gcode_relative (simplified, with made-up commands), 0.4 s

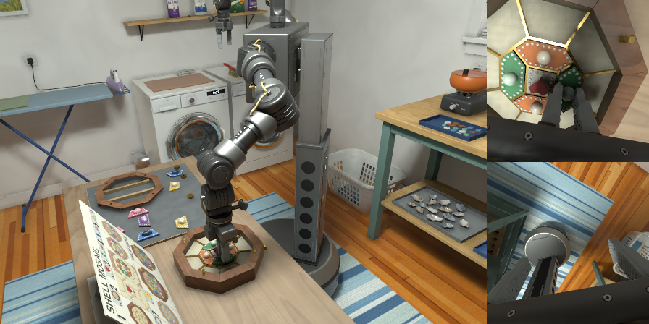R 453 -357 456, 0 0 -100, 0 -100 0, 110. L -10 755 52, -1 0 -100, -76 65 1, 16. Base. Camera -385 1465 763, 35 -82 -46, -93 -37 -5

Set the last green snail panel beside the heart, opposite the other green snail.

T2 G91 G1 X-0.5 Y-0.1 Z-7.9 A0.0 B0.0 C0.0 S0.0
